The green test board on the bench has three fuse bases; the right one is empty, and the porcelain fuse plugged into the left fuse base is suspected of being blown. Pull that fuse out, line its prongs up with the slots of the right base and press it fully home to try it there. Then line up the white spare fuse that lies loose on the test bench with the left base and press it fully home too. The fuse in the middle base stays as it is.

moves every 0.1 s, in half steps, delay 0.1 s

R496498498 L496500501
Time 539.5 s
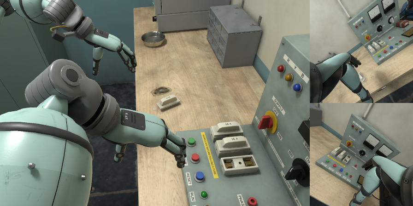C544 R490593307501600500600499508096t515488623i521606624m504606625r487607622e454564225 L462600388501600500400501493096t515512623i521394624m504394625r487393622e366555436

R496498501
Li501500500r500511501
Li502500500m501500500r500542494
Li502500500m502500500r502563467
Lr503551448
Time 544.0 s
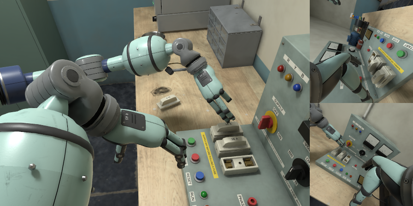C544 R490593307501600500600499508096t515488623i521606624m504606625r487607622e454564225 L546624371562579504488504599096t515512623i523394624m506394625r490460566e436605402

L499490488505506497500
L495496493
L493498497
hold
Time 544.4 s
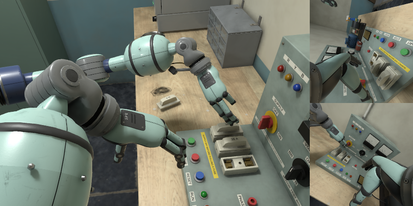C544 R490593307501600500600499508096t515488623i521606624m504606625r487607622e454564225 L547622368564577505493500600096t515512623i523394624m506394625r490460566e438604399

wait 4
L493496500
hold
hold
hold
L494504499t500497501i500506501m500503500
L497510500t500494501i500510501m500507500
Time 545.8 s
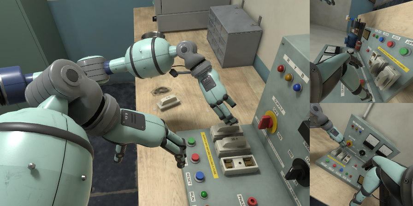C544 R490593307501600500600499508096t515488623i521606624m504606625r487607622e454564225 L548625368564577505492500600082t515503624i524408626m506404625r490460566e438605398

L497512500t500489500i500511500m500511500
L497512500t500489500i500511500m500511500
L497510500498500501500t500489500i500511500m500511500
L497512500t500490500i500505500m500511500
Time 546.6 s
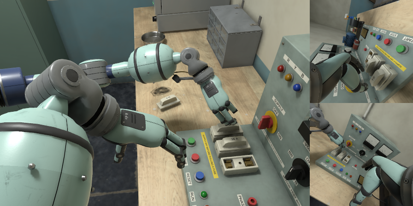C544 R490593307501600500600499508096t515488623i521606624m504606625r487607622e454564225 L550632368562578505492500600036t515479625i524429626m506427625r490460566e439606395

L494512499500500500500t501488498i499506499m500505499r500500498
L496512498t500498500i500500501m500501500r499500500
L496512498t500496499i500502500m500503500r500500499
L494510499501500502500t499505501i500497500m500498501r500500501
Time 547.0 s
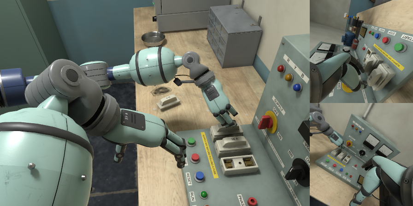C544 R490593307501600500600499508096t515488623i521606624m504606625r487607622e454564225 L551635368562578505492500600024t516472623i523433625m506432625r490460565e440607394

L493514500
L492516499500498500500i500498500
L490520500
L490520500
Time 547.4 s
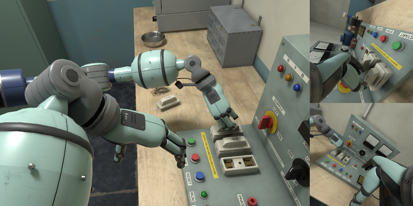C544 R490593307501600500600499508096t515488623i521606624m504606625r487607622e454564225 L552639368561579505491500600031t515476624i523430625m506430626r490460566e441608392

L490520500
L489516498
L489508498
hold
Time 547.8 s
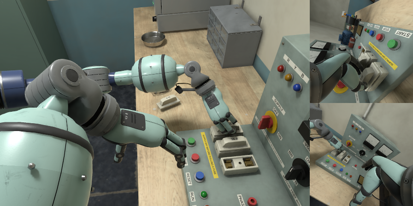C544 R490593307501600500600499508096t515488623i521606624m504606625r487607622e454564225 L552644368561579506491500600031t515476624i523430625m506430626r490460566e440610391

hold
Lt500497500i500501500m500502500
Lt500494500i500504500m500506500
hold
Lt500495500i500504500m500506500
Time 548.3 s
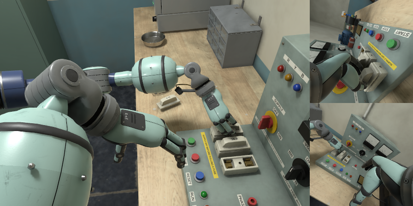C544 R490593307501600500600499508096t515488623i521606624m504606625r487607622e454564225 L552644368561579506491500600027t515474624i523432625m506432626r490460566e440610391

Lt500501500i500504500m500506500
Lt500501500i500504501m500506500
Li500504500m500501499
Li500505500
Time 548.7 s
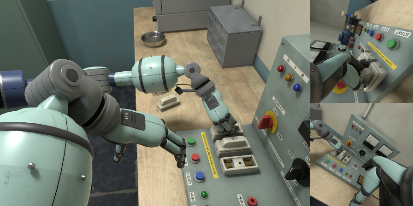C544 R490593307501600500600499508096t515488623i521606624m504606625r487607622e454564225 L552644368561579506491500600021t515473625i523437626m506438626r490460566e440610391

Li500507499m500499499
Lt501492498i500504499m500505499
Lt502479493i498509496m500510496r500500498
Lt503467487i497515493m499515493r500500497
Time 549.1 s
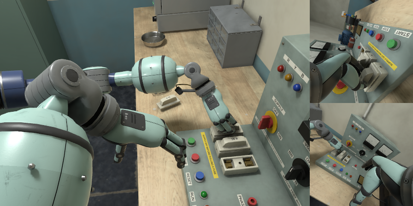C544 R490593307501600500600499508096t515488623i521606624m504606625r487607622e454564225 L552644368561579506491500600019t515473625i524440626m506438625r490460566e440610391

Lt504466486i497517493m499516492
L489490498r500500497
L489486498r500500497
L489480498
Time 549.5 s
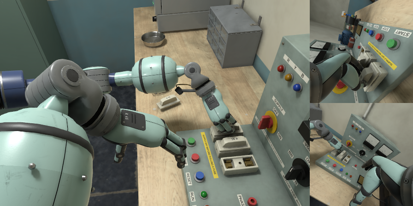C544 R490593307501600500600499508096t515488623i521606624m504606625r487607622e454564225 L552644368561579506491500600016t515471624i524440625m507440625r490460563e440610391

R494498499 L487476499r500500497
L487470499
L489462498m498517492r500499497
L486476498
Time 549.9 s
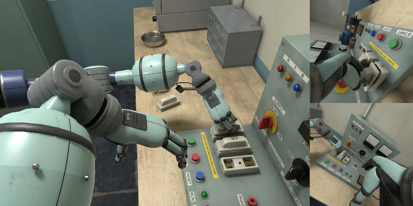C544 R491593307500600500600500508096t515488623i521606624m504606625r487607622e454564225 L553641368562579505491500600016t516470624i524439625m507439625r490460559e440609392

L489480498
Lr500499499
L490496500
hold
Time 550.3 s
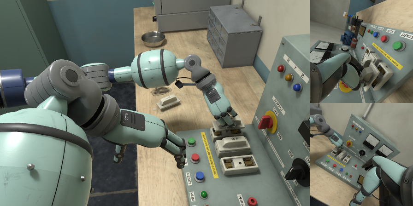C544 R490593307501600500600499508096t515488623i521606624m504606625r487607622e454564225 L552638368561579506491500600016t516470624i524439625m507440625r490459557e441607392

Lt503468487r500499499
hold
hold
L492476499t502473490i497514495m499514494
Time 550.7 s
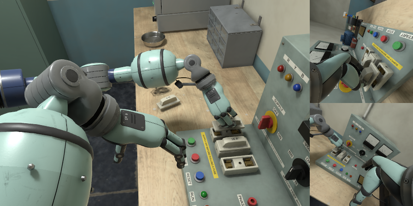C544 R490593307501600500600499508096t515488623i521606624m504606625r487607622e454564225 L552638368561579506491500600016t516470624i524439625m507440625r490457556e441607392

L491456494t501477492i498512495m499512494
L492450474t501480493i498511496m499511495
L493460451t500482495i499510497m499510496
L497474429t500483495i498509497m499509496e524474444
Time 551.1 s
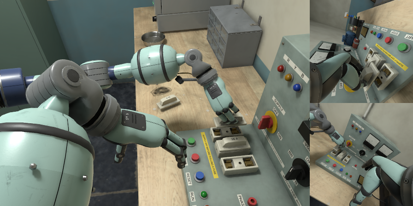C544 R490593307501600500600499508096t515488623i521606624m504606625r487607622e454564225 L552631366561579506491500600016t515471624i524439625m506440625r490457556e441605392

L500488420t500484495m500508496e524478440
L499494415t501484496i498508498
L497498419t501485496i499507498m500507497
L495504430500500497500
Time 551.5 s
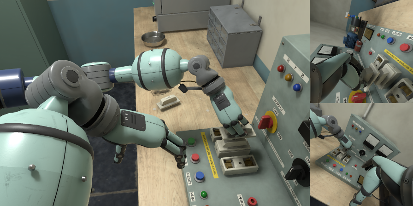C544 R490593307501600500600499508096t515488623i521606624m504606625r487607622e454565225 L554629349561579506491500600017t515472624i523440625m507440625r490457556e444603385

L494514446t501485496
L492526467t501486496
L490532490
L491534497
